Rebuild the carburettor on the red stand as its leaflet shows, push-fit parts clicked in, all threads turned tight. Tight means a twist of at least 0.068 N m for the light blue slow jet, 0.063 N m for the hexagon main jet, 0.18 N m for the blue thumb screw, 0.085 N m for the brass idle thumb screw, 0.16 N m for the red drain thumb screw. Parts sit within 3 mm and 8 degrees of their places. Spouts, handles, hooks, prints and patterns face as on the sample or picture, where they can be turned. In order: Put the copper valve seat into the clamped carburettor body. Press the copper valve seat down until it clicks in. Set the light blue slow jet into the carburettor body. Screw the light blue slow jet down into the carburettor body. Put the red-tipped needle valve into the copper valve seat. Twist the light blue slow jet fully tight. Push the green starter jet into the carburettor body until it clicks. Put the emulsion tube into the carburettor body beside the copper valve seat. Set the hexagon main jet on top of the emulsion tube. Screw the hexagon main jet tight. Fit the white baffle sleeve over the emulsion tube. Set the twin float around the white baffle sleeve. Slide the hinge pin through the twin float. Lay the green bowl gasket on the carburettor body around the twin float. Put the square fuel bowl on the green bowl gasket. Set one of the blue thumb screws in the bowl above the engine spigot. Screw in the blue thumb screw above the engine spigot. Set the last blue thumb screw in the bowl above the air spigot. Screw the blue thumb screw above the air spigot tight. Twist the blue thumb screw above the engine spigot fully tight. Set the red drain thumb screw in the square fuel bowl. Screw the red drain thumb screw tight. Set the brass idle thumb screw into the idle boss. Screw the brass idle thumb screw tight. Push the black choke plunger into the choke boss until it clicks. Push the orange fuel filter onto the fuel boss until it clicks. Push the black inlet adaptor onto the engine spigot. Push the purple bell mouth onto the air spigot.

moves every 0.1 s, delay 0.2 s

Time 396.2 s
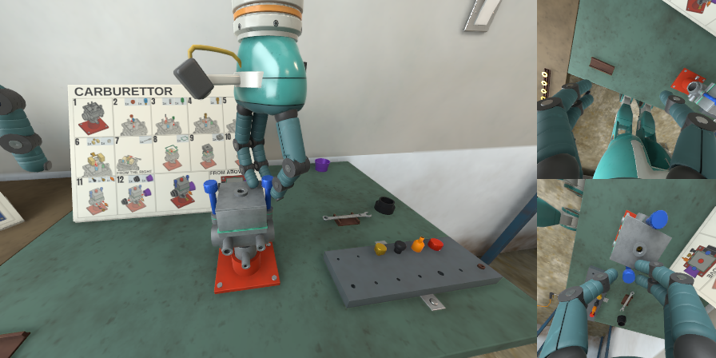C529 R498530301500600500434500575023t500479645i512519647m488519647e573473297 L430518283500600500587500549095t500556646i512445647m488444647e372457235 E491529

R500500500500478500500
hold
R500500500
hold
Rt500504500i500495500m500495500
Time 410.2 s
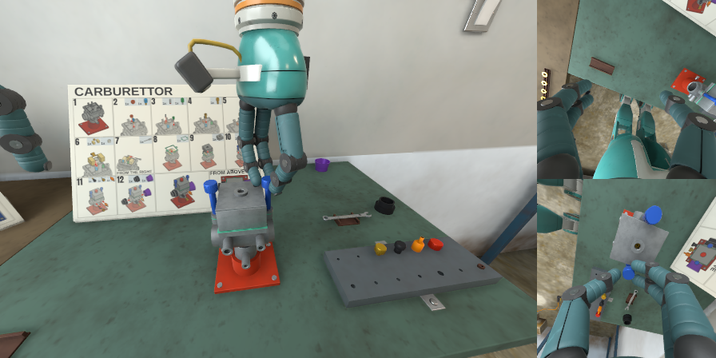C529 R498529301500600499467501595012t500485645i512514647m488514646e573476297 L430518283500600500587500549095t500556646i512445647m488444647e372457235 E491529

R499500500500558500500t500502500i500501500m500498500
R499500500500558500500t500511495i500491496m500492496
R499500501500558500500t500522488i500482491m500483491
R499500501500559500500t500525485i500478489m500479489
R499500501500559500500t500527484i500478489m500479489
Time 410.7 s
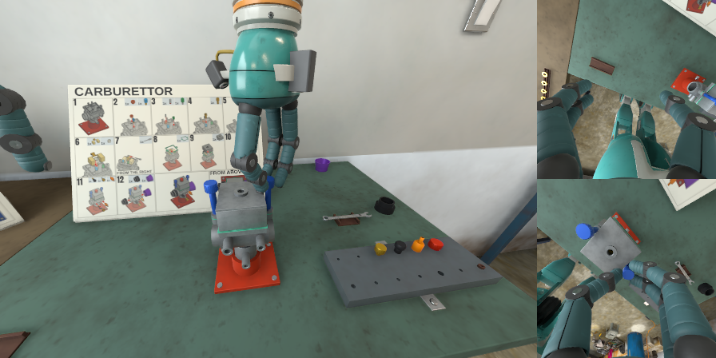C529 R498529301500600500561501579006t500488645i512511646m488511646e573477297 L430518283500600500587500549095t500556646i512445647m488444647e372457235 E491529

R500499501500559500500t500524486i500481491m500481491
R500499501500559500500t500526485i500479490m500479490
R500499501500559500500t500525485i500480490m500480490
R501499501500559500500t500526485
R501499501500558500500t500527483i500478489m500478489
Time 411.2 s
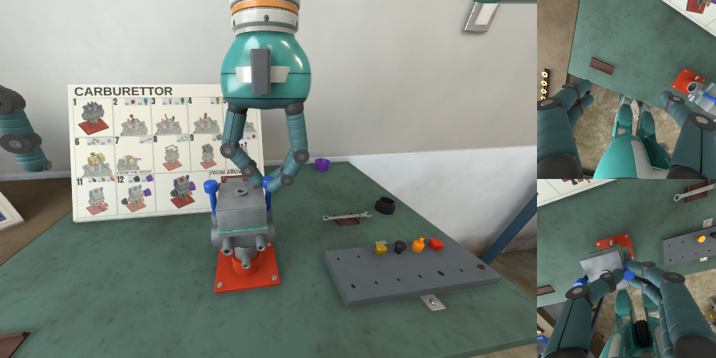C529 R497529302500600500598500482003t500489644i512509646m488510646e572478297 L430518283500600500587500549095t500556646i512445647m488444647e372457235 E491529

R501499501501558500500
R501499501501558500500
R501499500500559501500
R502499500500557501500
R501499500500548500500t500525485i500480490m500480490
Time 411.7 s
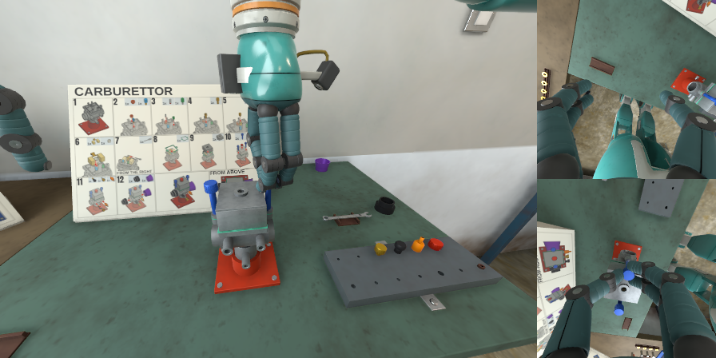C529 R498530302500600500530500405003t500489644i512509646m488510646e572480297 L430518283500600500587500549095t500556646i512445647m488444647e372457235 E491529

R501499500500540500500t500520490i500484493m500484493e501493501
R501499500500535500500t500519490i500485493m500485493
R501499500500534500500
R501499500500534500500
R501499499501534500500
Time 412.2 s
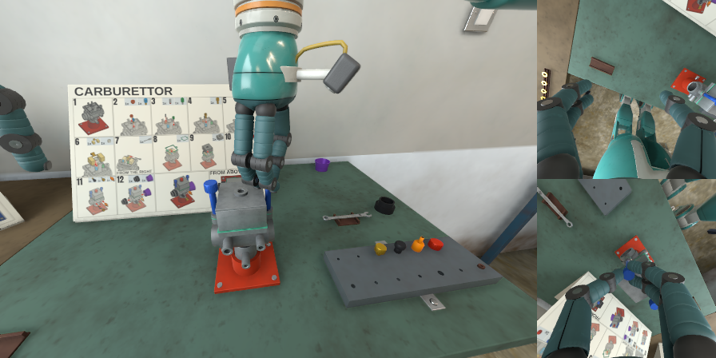C529 R498529302500600500451500413004t500489644i512509646m488510646e573480297 L430518283500600500587500549095t500556646i512445647m488444647e372457235 E491529

R501499499501534500500
R500499500500532500500
R500499500500519500500
R500499500500507500500
Rt500522487i500482491m500482491
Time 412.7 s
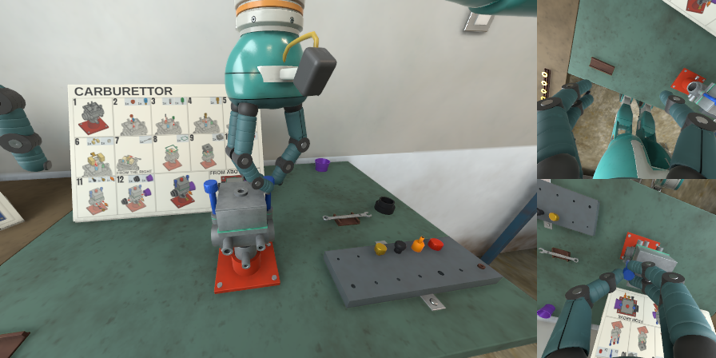C529 R499529302500600500410500456004t500489644i512509646m488510646e573481297 L430518283500600500587500549095t500556646i512445647m488444647e372457235 E491529

Rt500519490i500485493m500485493
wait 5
Rt500510496i500492497m500492497
Rt500501500i500499500m500499500
Rt500499500i500501500m500501500
R501499501t500498500i500503500m500503500
Rt500497499i500503499m500503499
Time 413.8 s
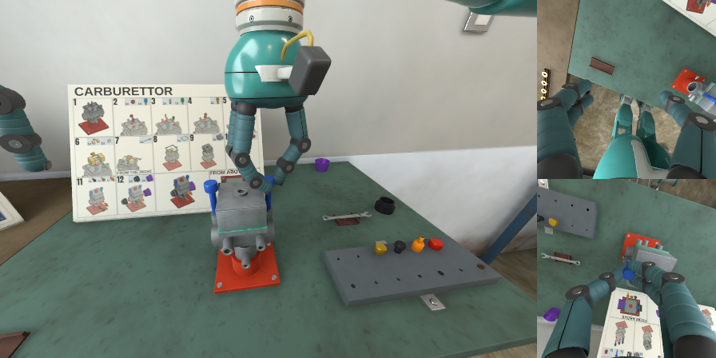C529 R499529302500600500410500457006t500487645i512510646m488511646e573481297 L430518283500600500587500549095t500556646i512445647m488444647e372457235 E491529

Rt500494500i500507500m500506500
Rt500495500i500508500m500507500
Rt500496501i500508500m500507500
Ri500503500m500503500
hold
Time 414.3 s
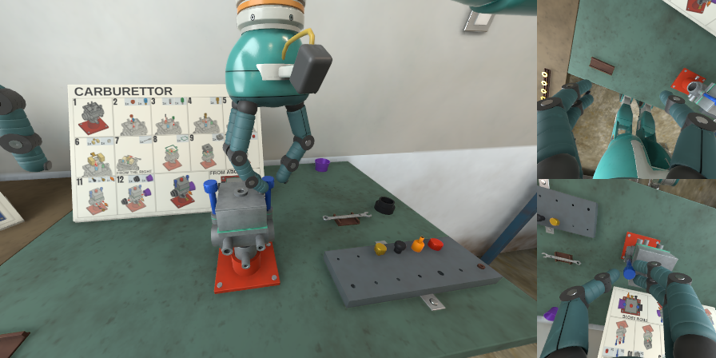C529 R499529302500600500410500457019t500482645i512518646m488518646e573481297 L430518283500600500587500549095t500556646i512445647m488444647e372457235 E491529

R500500499500487500500t500499500i500499500m500499500
R499500500500465500500
R499500501500450500500
R499500501500445500500
R499500501500444500500
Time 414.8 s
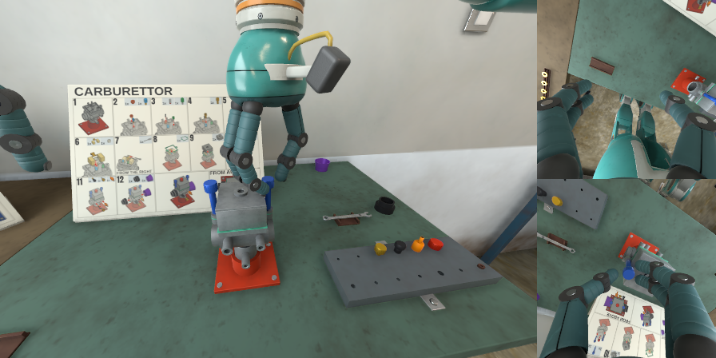C529 R499529302500600500429500429023t500480645i512520646m488519646e573481297 L430518283500600500587500549095t500556646i512445647m488444647e372457235 E491529

R499500500500443500500
R499500500500443500500
R499500500500444499500
R499500499500444499500
R498500499500443500500
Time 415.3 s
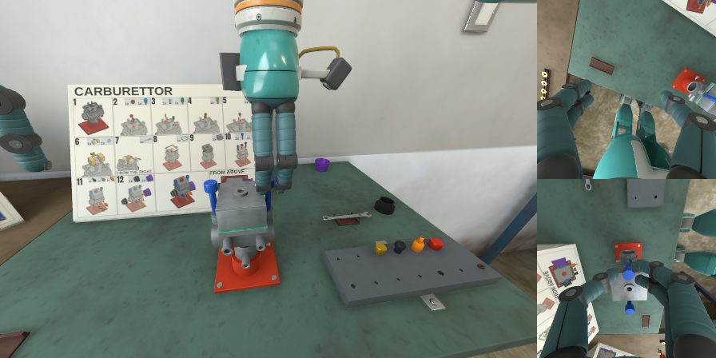C529 R498529302500600500526500404023t500480645i512520646m488519646e573478297 L430518283500600500587500549095t500556646i512445647m488444647e372457235 E491529

R499500499500443500500
R500500499500444500500
R500500499500444500500
R500499499500443500500
R500499499500443500500
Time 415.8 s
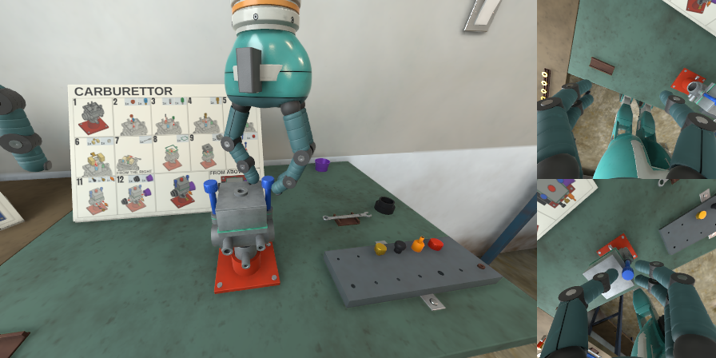C529 R498529302500600500599500485023t500480645i512520646m488519646e573476297 L430518283500600500587500549095t500556646i512445647m488444647e372457235 E491529

R500500499500444500500
R500500498500444500500
R501500499500444500500
R501500499500443500500
R501500499500443500500
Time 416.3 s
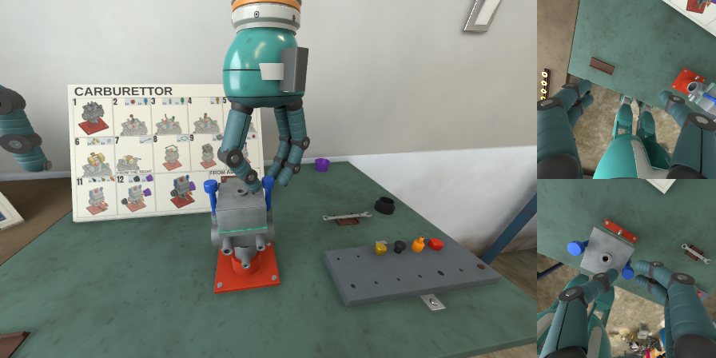C529 R498529301500600500570500572023t500480645i512520646m488519646e573475297 L430518283500600500587500549095t500556646i512445647m488444647e372457235 E491529

R502500500500444499500
R502500500500444499500
R501500501500444500500
R501500501500443500500
R501500501500443500500
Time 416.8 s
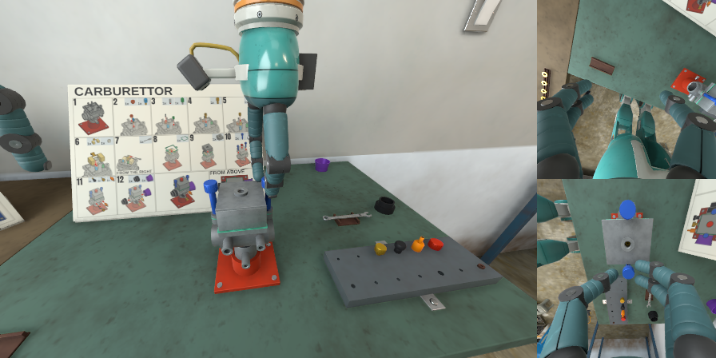C529 R498529301500600500471500596022t500480645i512520646m488519646e573474297 L430518283500600500587500549095t500556646i512445647m488444647e372457235 E491529

R501500501500443500500
R500500501500457500500
R500500500500478500500
hold
R500500500
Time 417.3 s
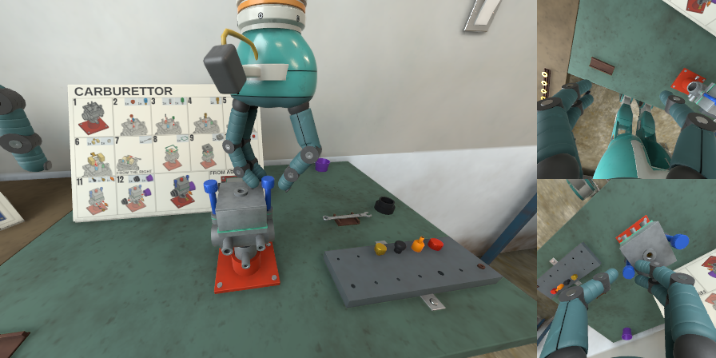C529 R499529301500600500407500536022t500480645i512520646m488519646e574473297 L430518283500600500587500549095t500556646i512445647m488444647e372457235 E491529

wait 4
R500501500
hold
hold
hold
Rt500504500i500496500m500496500
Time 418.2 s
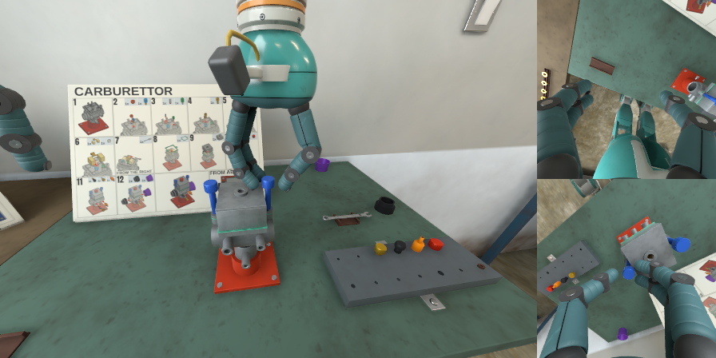C529 R499529301500600500406500534022t500480645i512520646m488519646e574473297 L430518283500600500587500549095t500556646i512445647m488444647e372457235 E491529

hold
Rt500504500i500496500m500496500
Rt500504500i500496500m500496500
Rt500504500i500496500m500496500
Rt500504500i500496500m500496500
Rt500504500i500496500m500496500
Rt500499500i500501500m500496500
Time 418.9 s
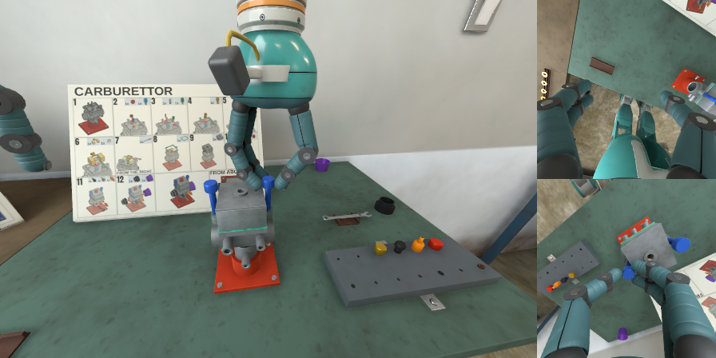C529 R499529301500600500406500534011t500486645i512514646m488514646e574473297 L430518283500600500587500549095t500556646i512445647m488444647e372457235 E491529

Rt500505498i500496499m500496499
Rt500517491i500486494m500488494
Rt500523488i500481492m500484492
Ri500483492
R500499499500509500500
R499499499500525500500i500483492
R499499499500537500500
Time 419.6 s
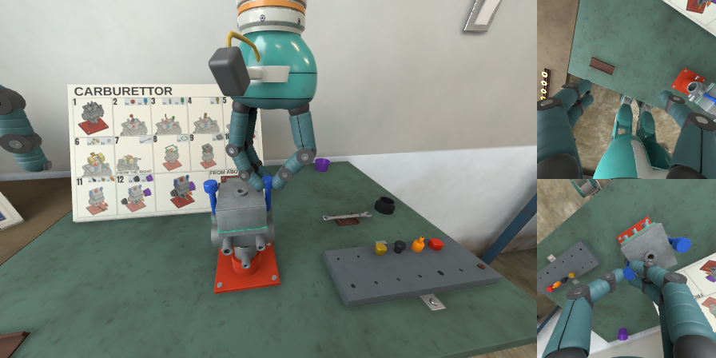C529 R499529301500600500406500534004t500489644i512512646m488510645e574473297 L430518283500600500587500549095t500556646i512445647m488444647e372457235 E491529

R499499499500540500500
R499499500500541500500
R499499500500541500500
R499499500500541500500
R499499500500541500500t500523487i500481491m500483492
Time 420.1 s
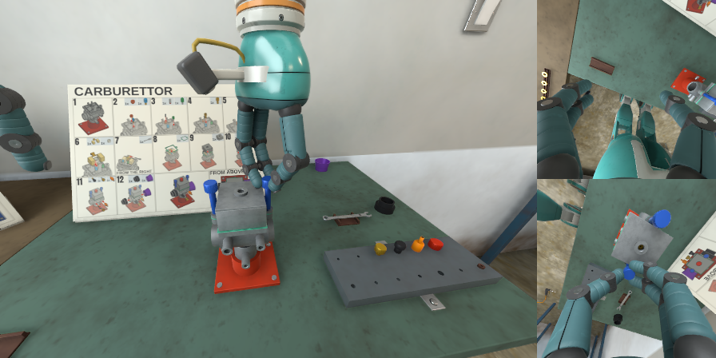C529 R499529301500600500443500582004t500489644i512511646m488510645e574474297 L430518283500600500587500549095t500556646i512445647m488444647e372457235 E491529

R499499501500542500500t500525485i500479489m500481490
R499499501500541500500t500528483i500477488m500478489
R499499501500535500500m500479489
R499499501500524500500
R500499501501517500500
